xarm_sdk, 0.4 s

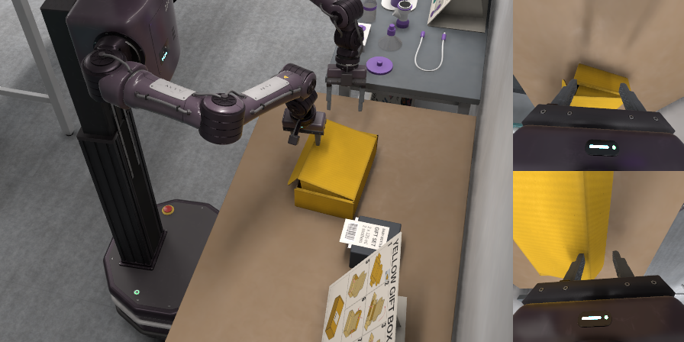R 495 9 120, 3 26 -97, -100 4 -2, 52. L 582 164 117, 2 -36 -93, 99 10 -1, 80. Base. Camera 702 -1286 1456, -18 64 -74, 98 21 -6
right.set_servo_cartesian([494.8, 8.8, 120.0, -178.7, 15.1, -91.9])
right.set_gripper_position(405)
left.set_servo_cartesian([582.1, 163.9, 117.4, -179.3, 21.0, 96.0])
left.set_gripper_position(618)
base.move(0.0, 0.0, 0.0)

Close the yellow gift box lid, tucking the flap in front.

right.set_servo_cartesian([506.7, 3.7, 160.3, -179.9, 14.9, -98.8])
right.set_gripper_position(403)
left.set_servo_cartesian([578.0, 171.1, 153.9, -178.8, 15.4, 128.6])
left.set_gripper_position(86)
base.move(0.3, 0.1, 0.0)
